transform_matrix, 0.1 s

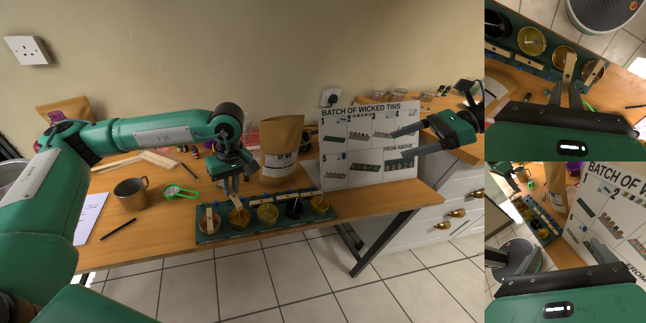R 697 -264 233, 3 77 -64, 100 -4 0, 100. L 476 170 128, 0 0 -100, -69 72 0, 15. Base. Head 18 38. Camera 137 26 518, 75 24 -62, 31 -95 0
right matrix: 0.030 0.999 0.030 0.697 0.638 -0.043 0.769 -0.264 0.769 -0.004 -0.639 0.233; gripper: 0.100
left matrix: -0.721 -0.693 -0.003 0.476 -0.693 0.721 0.000 0.170 0.002 0.002 -1.000 0.128; gripper: 0.015
base: 0.000 0.000 0.000
head: 0.313 0.662

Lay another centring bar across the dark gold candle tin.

right matrix: 0.031 0.999 0.030 0.697 0.638 -0.043 0.769 -0.264 0.770 -0.004 -0.639 0.233
left matrix: -0.823 -0.568 -0.004 0.474 -0.568 0.823 0.000 0.168 0.003 0.002 -1.000 0.127; gripper: 0.000
head: 0.311 0.663
